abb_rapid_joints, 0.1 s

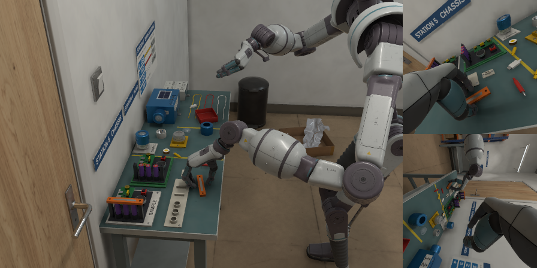R joints 43 50 -36 136 38 -47 -42, 609 -82 1074, 85 6 -53, 0 100 10, 12, tips 21 35 153, 23 81 154, 9 54 92. L joints 28 47 -21 110 23 -71 43, 649 363 824, 0 0 -100, -98 -20 0, 37, tips 22 -29 153, 34 -86 154, 9 -86 155. Torso joints 518. Base. Camera 504 1614 1807, 10 -85 -52, -99 -11 -1
T_ROB_R: MoveAbsJ [43.3,49.6,-36.5,136.0,37.9,-47.1,-41.6], vmax, fine, tool0;
T_ROB_R: g_MoveTo 11.9;
T_ROB_R: Set_thumb [21.5,35.5,152.9];
T_ROB_R: Set_index [23.2,81.1,154.4];
T_ROB_R: Set_middle [8.9,54.3,92.3];
T_ROB_L: MoveAbsJ [27.6,46.8,-20.7,110.5,23.3,-70.8,43.4], vmax, fine, tool0;
T_ROB_L: g_MoveTo 36.6;
T_ROB_L: Set_thumb [21.6,-29.3,152.9];
T_ROB_L: Set_index [33.7,-86.3,154.5];
T_ROB_L: Set_middle [8.9,-86.3,154.7];
Set_torso [517.6];
Set_base [0.0,0.0,0.0];

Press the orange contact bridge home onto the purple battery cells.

T_ROB_R: g_MoveTo 11.8;
T_ROB_R: Set_thumb [21.4,35.6,152.9];
T_ROB_R: Set_index [23.2,81.3,154.4];
T_ROB_R: Set_middle [8.9,54.3,92.4];
T_ROB_L: MoveAbsJ [27.2,46.7,-20.8,110.1,22.9,-70.1,43.4], vmax, fine, tool0;
T_ROB_L: g_MoveTo 36.8;
T_ROB_L: Set_thumb [21.8,-29.2,152.9];
T_ROB_L: Set_index [33.7,-86.2,153.8];
T_ROB_L: Set_middle [8.8,-86.5,154.8];
Set_base [0.1,0.0,0.0];
